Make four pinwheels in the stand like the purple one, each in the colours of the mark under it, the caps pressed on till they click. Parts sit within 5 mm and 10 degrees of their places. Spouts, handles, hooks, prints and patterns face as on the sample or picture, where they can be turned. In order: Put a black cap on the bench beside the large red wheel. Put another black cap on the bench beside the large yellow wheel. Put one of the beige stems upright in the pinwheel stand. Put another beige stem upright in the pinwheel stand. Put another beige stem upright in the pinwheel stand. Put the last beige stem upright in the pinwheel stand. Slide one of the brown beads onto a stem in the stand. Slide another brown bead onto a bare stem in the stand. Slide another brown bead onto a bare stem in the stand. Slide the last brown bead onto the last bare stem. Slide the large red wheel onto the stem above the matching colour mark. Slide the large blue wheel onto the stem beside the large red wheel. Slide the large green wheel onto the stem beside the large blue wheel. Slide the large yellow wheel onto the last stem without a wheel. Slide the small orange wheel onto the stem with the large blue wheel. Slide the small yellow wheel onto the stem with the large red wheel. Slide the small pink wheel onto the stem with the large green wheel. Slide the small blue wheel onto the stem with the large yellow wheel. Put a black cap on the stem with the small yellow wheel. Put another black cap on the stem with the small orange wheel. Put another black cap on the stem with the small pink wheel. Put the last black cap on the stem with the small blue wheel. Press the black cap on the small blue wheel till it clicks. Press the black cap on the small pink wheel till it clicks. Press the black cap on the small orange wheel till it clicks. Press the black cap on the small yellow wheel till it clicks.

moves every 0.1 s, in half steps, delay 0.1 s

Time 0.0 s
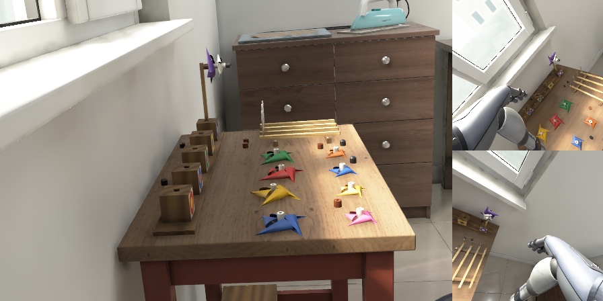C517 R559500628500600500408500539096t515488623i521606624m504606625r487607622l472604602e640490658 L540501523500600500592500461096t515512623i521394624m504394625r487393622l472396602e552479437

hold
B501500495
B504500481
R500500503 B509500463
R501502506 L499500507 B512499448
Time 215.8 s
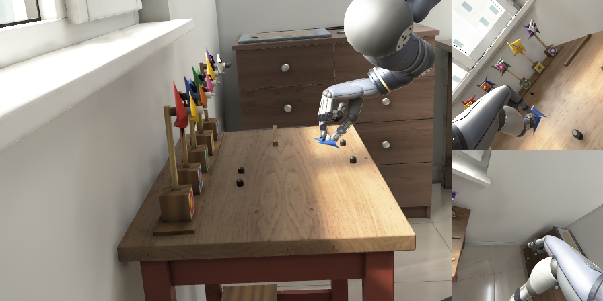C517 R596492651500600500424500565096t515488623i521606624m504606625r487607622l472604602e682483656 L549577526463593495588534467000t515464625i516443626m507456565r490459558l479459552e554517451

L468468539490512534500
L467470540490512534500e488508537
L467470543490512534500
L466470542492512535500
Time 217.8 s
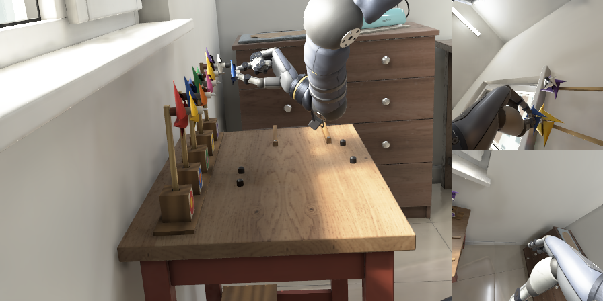C517 R596492651500600500424500565096t515488623i521606624m504606625r487607622l472604602e682483656 L506548566401496512488567427000t515464625i516443626m507456565r490459558l478459552e543516478

L500498500
hold
hold
hold
L493498502500498497500
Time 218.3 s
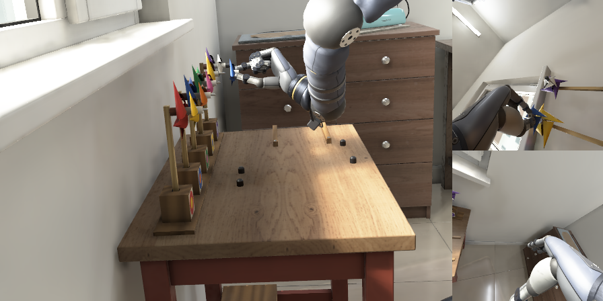C517 R596492651500600500424500565096t515488623i521606624m504606625r487607622l472604602e682483656 L506548566401496512488567427000t515464625i516443626m507456565r490459558l478459552e543516478

L487498503499496494500
L483498502
L480498502
L473498501500498500500
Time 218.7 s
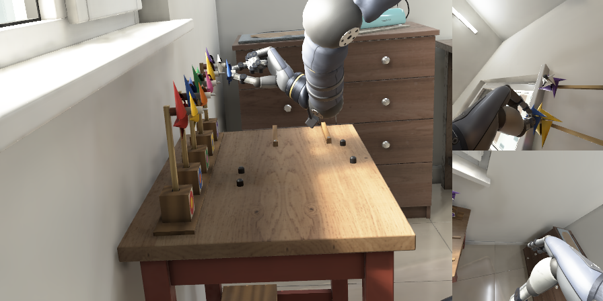C517 R596492651500600500424500565096t515488623i521606624m504606625r487607622l472604602e682483656 L503547566401498511491567426000t515464625i516443626m507456565r490459558l478459552e543515478

L469500503
L472500503e494492508
L477500502e494490508
L487500500
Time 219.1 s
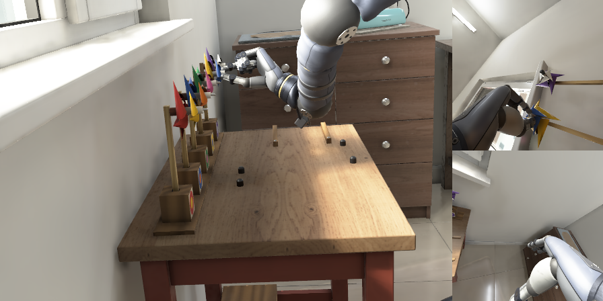C517 R596492651500600500424500565096t515488623i521606624m504606625r487607622l472604602e682483656 L497547567400498510492567426000t515464625i516443626m507456565r490459558l478459552e542514480

hold
hold
hold
hold
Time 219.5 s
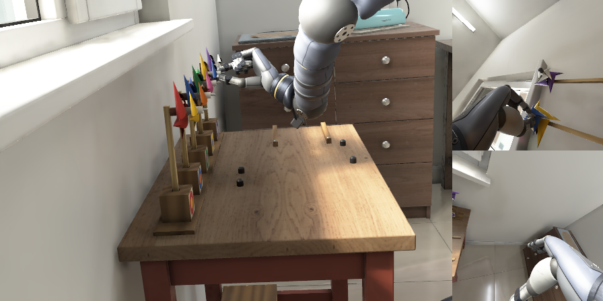C517 R596492651500600500424500565096t515488623i521606624m504606625r487607622l472604602e682483656 L495547567401498510492567426000t515464625i516443626m507456565r490459558l478459552e542514480

hold
Lt501493498i501506498
Lt500498499i500502499
Lt500501500i500499500
Lt500502500i500498500
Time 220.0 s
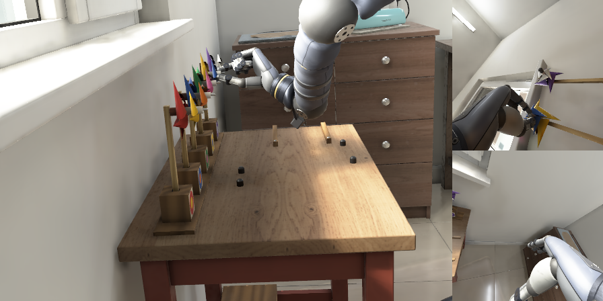C517 R596492651500600500424500565096t515488623i521606624m504606625r487607622l472604602e682483656 L495547567400498510492567426001t515465625i516442626m507456565r490459558l478459552e542514480

Lt500503500i500497500
Lt500504500i499496500
Lt500505500i499494500m500500502r500500502l500501503
Li499496500l500501504
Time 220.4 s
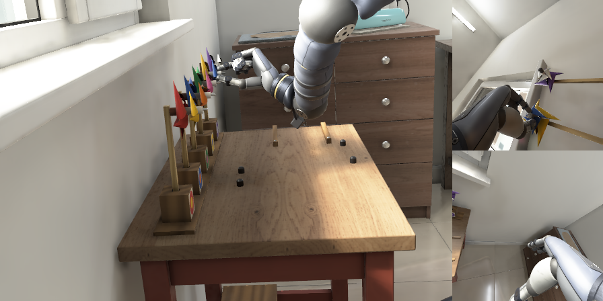C517 R596492651500600500424500565096t515488623i521606624m504606625r487607622l472604602e682483656 L495547567400498510492567426006t515468625i515438626m507456565r490459558l478459552e542514480

Lm499501507r500501506l500501503
hold
Lm500500505r500501505l500500502
Lm500500502r500500502
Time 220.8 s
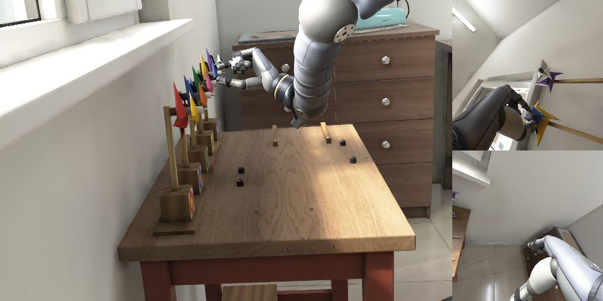C517 R596492651500600500424500565096t515488623i521606624m504606625r487607622l472604602e682483656 L495547567400498510492567426010t515471625i515435626m506457571r490460563l478460556e542514480

L506500499m500500502r500500502l501500502
L524500499m500500502l501500502
L545500496
L561500496
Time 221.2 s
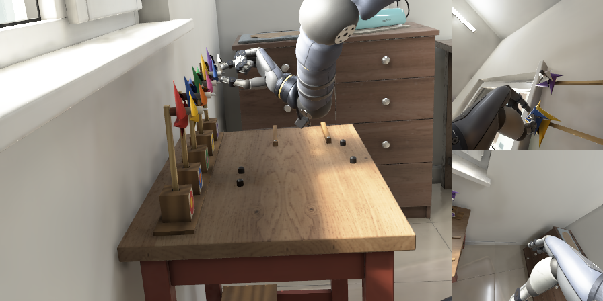C517 R596492651500600500424500565096t515488623i521606624m504606625r487607622l472604602e682483656 L499547567401498510492567426010t515471625i515435626m506457574r490460566l478460558e542514480

L566500495l500501501
L555500496
L537500496
L518500500
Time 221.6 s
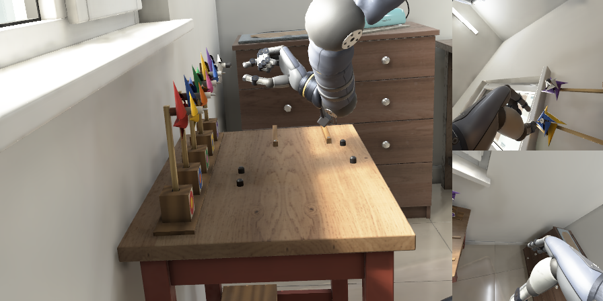C517 R596492651500600500424500565096t515488623i521606624m504606625r487607622l472604602e682483656 L511547566400499510492567426010t515471625i515435626m507457574r490460566l478461560e544517478

hold
hold
hold
hold
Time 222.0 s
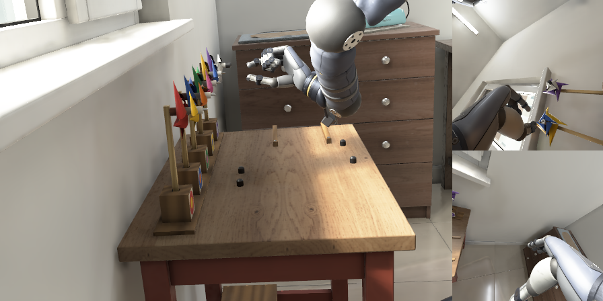C517 R596492651500600500424500565096t515488623i521606624m504606625r487607622l472604602e682483656 L513547566400498510492567426010t515471625i515435626m507457574r490460566l478461560e544517478

hold
Lt500502500i500498500m500500501
Lt500511502i500487502m499498514
Lt500525502i504473502m498487534
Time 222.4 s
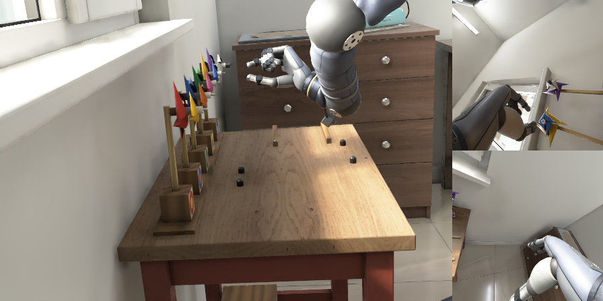C517 R596492651500600500424500565096t515488623i521606624m504606625r487607622l472604602e682483656 L513547566400498510492567426012t515472625i515434626m507457575r490460566l478461560e544517478

Lt500534499i507469500m497461547
Lt500530496i507473496m498442536
Li506484496m502456516
Lm503471502
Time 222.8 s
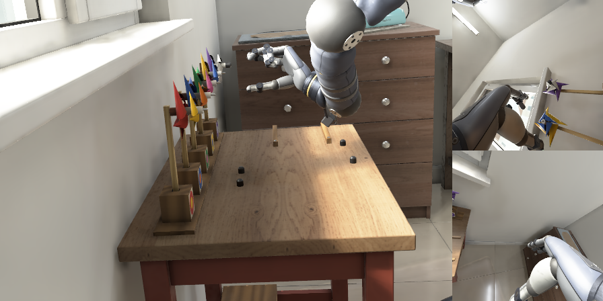C517 R596492651500600500424500565096t515488623i521606624m504606625r487607622l472604602e682483656 L513547566400498510492567426086t515507624i521400626m504412626r490460566l478461560e544517478

hold
hold
hold
hold
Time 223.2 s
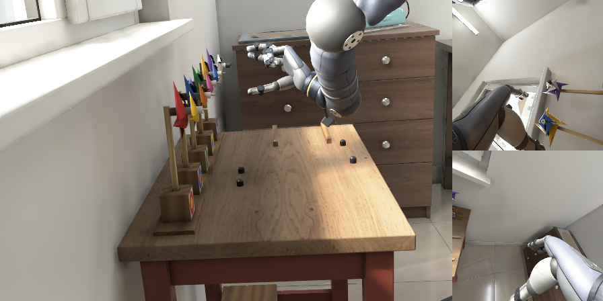C517 R596492651500600500424500565096t515488623i521606624m504606625r487607622l472604602e682483656 L513547566401498510492567426096t515512623i524396625m507394625r490460566l478461560e544517478

Li500498499
hold
hold
hold
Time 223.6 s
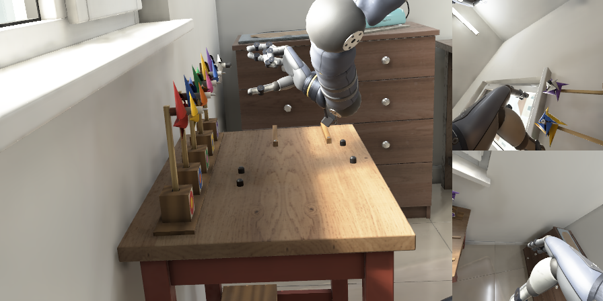C517 R596492651500600500424500565096t515488623i521606624m504606625r487607622l472604602e682483656 L513547566400498510492567426096t515512623i524398625m507394625r490460566l478461560e544517478

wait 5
L511504493496502492500t500486502i500505500m500507500
L523510485494504482500t500481502i500509500m500512500
L529514480492506475500m500512500e494484472
L533514478492506472500t500488500m500512500
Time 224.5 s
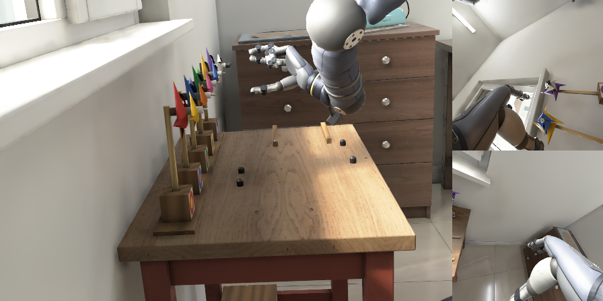C517 R596492652500600500424500565096t515488623i521606624m504606625r487607622l472604602e682483656 L515549564401505511495566425084t515501624i523404627m507400625r490460566l478461560e544516475

L536516475490506471500t500488500i500506499m500512500
L539520475490508468500t500487500i500509500m500512500
L540520473490508465500t500489500i500510500m500512500
L540520473490508465500t500491500i500510500m500512500
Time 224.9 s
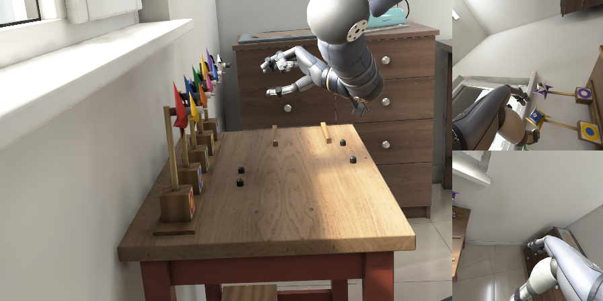C517 R596492651500600500424500565096t515488623i521606624m504606625r487607622l472604602e682483656 L523553559405528515505560420056t515485625i523413626m506415625r490460566l478461560e544513467

L539520475490508465500t500491500i500510500m500512500
L537522474488508464500t500491500i500512500m500512500e499470470
L537522474488508467500t500497500i500513500m500505500
L536520475488508467500t500497500i500507500m500505500
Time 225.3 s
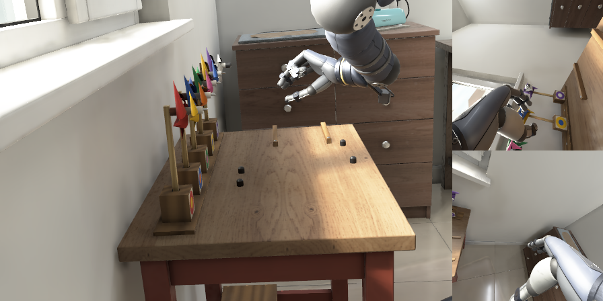C517 R596492651500600500424500565096t515488623i521606624m504606625r487607622l472604602e682483656 L532559553417553517515550415031t515474625i523426626m506430626r490460566l478461560e544507460

L539522475490508465500t500499499i500502499m500501499
L538520477490508465500t501490497i500504498m500506498r500500499l501499499
L536522475488508464500t500499500i500503500m500502500r501500500l501500500
L535522477490508465500t501492498i500506499m500504499r500500499l501500499
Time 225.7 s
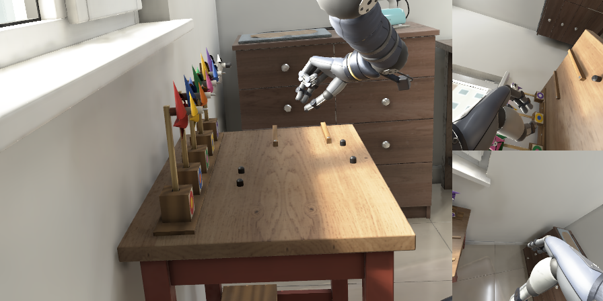C517 R596492651500600500424500565096t515488623i521606624m504606625r487607622l472604602e682483656 L540564548432572516520540410023t515471624i523433625m506434625r490460566l478461560e544502453

L535524477490508465500t502484495i499510498m499508497r500500497l500500498
L536526475488508467500t500503501i500499500m500499501r499500500l500500501
L535526477488508467500r500500501l500500501
L533526478488508464500
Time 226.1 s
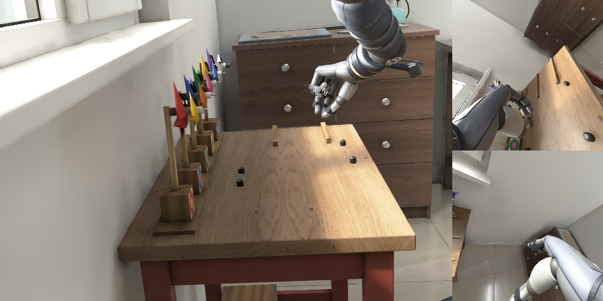C517 R596492651500600500424500565096t515488623i521606624m504606625r487607622l472604602e682483656 L549570543454588513523526406002t516459621i523442624m506441623r490460564l479461558e545497448

L532526477488508464500
L532528477490508465500m500499500e497478495
L527530480490508468500
L521530484490506471500
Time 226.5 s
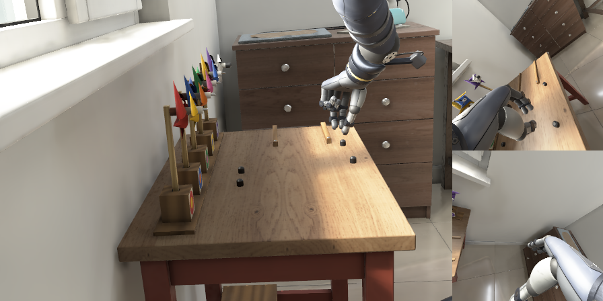C517 R596492651500600500424500565096t515488623i521606624m504606625r487607622l472604602e682483656 L557576538479598506522511403019t515470624i523436625m506436626r490460566l479461559e545492445

L516526490492504478500
L505518497496504486500
L501510498498502493500
hold
